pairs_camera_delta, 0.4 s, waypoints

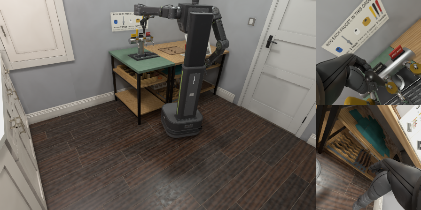R 557 -384 2208, 15 84 52, -40 -43 81, 81, tips 13 -10 103, 18 89 104, 3 90 105, -11 90 102, -24 88 86. L -162 -904 2131, -7 81 58, 57 51 -65, 21, tips 13 -20 105, 21 -54 106, 6 -53 105, -9 -36 47, -18 -35 43. Base. Camera 1515, 5 -84 -55

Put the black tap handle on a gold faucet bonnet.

R: position x=+0 y=+0 z=+0 thumb thumb_x=+0 thumb_y=+0 thumb_z=+0 index index_x=+0 index_y=+0 index_z=+0 middle middle_x=+0 middle_y=+0 middle_z=+0 ring ring_x=+0 ring_y=+0 ring_z=+0 little little_x=+0 little_y=+0 little_z=+0 | L: position x=+11 y=+6 z=+1 rotation rx=-1.0 ry=-0.3 rz=+0.4 grip=-15 thumb thumb_x=+4 thumb_y=-23 thumb_z=-7 index index_x=-3 index_y=+17 index_z=-6 middle middle_x=+0 middle_y=+6 middle_z=-2 ring ring_x=+0 ring_y=+0 ring_z=+0 little little_x=+0 little_y=+0 little_z=+0 | base forward=+0 left=+0 turn_left=+0.0
